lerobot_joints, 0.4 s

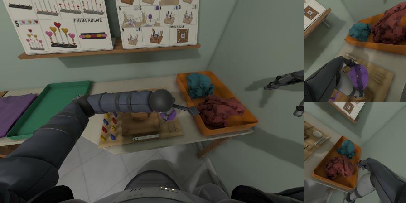R joints -26 76 70 125 88 -98 22, 361 -440 318, 0 0 -100, 100 0 0, 96, tips 15 -12 123, 21 106 124, 4 106 125, -13 107 122, -28 104 102. L joints 70 11 -77 118 39 -99 73, 423 -80 146, 0 0 -100, -93 36 0, 78, tips 15 -2 125, 23 -96 127, 6 -94 125, -10 -41 57, -22 -41 51. Torso joints 642. Base. Head 0 49. Camera 128 -1 570, 66 0 -75, 0 -100 0
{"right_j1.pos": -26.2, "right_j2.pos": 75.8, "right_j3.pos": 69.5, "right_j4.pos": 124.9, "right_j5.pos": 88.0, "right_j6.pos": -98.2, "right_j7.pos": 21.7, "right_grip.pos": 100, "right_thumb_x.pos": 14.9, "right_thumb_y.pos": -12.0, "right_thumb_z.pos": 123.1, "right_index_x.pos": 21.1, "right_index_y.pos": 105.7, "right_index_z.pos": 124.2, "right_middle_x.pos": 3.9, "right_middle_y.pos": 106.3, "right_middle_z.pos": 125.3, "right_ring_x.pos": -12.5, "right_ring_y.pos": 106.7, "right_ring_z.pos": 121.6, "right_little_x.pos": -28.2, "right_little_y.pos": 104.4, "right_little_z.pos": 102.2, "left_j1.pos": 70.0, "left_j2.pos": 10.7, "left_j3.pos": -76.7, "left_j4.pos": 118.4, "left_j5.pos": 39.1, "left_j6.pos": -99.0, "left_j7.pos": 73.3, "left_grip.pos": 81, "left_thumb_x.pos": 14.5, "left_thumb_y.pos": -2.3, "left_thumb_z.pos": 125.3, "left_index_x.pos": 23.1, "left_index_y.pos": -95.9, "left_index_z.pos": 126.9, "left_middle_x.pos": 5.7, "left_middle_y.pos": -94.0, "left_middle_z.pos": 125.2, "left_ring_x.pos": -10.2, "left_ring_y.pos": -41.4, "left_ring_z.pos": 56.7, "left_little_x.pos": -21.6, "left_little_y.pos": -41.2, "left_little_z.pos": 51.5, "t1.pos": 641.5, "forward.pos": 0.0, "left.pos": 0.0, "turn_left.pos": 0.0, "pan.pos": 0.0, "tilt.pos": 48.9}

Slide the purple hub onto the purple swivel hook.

{"right_j1.pos": -26.3, "right_j2.pos": 75.8, "right_j3.pos": 69.5, "right_j4.pos": 124.9, "right_j5.pos": 88.0, "right_j6.pos": -98.1, "right_j7.pos": 21.7, "right_grip.pos": 100, "right_thumb_x.pos": 14.9, "right_thumb_y.pos": -12.0, "right_thumb_z.pos": 123.1, "right_index_x.pos": 21.1, "right_index_y.pos": 105.6, "right_index_z.pos": 124.3, "right_middle_x.pos": 3.9, "right_middle_y.pos": 106.3, "right_middle_z.pos": 125.3, "right_ring_x.pos": -12.6, "right_ring_y.pos": 106.7, "right_ring_z.pos": 121.6, "right_little_x.pos": -28.2, "right_little_y.pos": 104.3, "right_little_z.pos": 102.2, "left_j1.pos": 72.4, "left_j2.pos": 27.5, "left_j3.pos": -70.5, "left_j4.pos": 124.3, "left_j5.pos": 48.0, "left_j6.pos": -93.8, "left_j7.pos": 65.0, "left_grip.pos": 65, "left_thumb_x.pos": 13.7, "left_thumb_y.pos": -22.4, "left_thumb_z.pos": 125.4, "left_index_x.pos": 22.7, "left_index_y.pos": -90.9, "left_index_z.pos": 127.7, "left_middle_x.pos": 5.9, "left_middle_y.pos": -78.6, "left_middle_z.pos": 124.2, "left_ring_x.pos": -10.1, "left_ring_y.pos": -43.7, "left_ring_z.pos": 55.4, "left_little_x.pos": -21.1, "left_little_y.pos": -41.1, "left_little_z.pos": 51.2, "t1.pos": 642.2, "forward.pos": -0.1, "left.pos": 0.0, "turn_left.pos": 0.0, "pan.pos": 0.0, "tilt.pos": 48.9}
